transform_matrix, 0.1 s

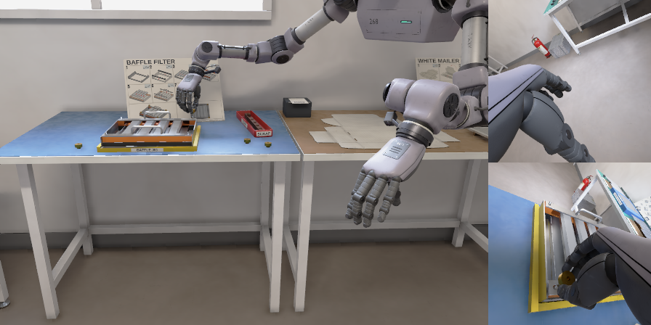R 500 -573 875, 0 0 -100, 86 50 0, 18, tips 15 32 124, 22 65 125, 5 64 125, -12 59 122, -31 59 109. L 594 425 885, 0 0 -100, -100 0 0, 96, tips 15 12 123, 26 -105 124, 5 -106 125, -16 -106 122, -40 -102 103. Base. Camera 1176 866 1225, -51 -79 -34, -84 54 1
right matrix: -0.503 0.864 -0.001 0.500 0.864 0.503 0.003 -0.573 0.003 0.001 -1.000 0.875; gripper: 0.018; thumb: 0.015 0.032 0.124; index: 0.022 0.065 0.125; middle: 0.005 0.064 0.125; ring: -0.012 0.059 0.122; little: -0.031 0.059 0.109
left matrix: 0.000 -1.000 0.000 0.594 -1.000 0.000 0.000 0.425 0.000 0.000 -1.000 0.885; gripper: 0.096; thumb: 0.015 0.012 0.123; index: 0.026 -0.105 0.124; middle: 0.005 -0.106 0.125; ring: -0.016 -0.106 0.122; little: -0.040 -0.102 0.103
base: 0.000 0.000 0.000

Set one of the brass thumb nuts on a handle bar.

right matrix: -0.503 0.864 -0.001 0.499 0.864 0.503 0.003 -0.574 0.003 0.001 -1.000 0.871; gripper: 0.003; thumb: 0.017 0.048 0.119; index: 0.021 0.055 0.122; middle: 0.005 0.058 0.123
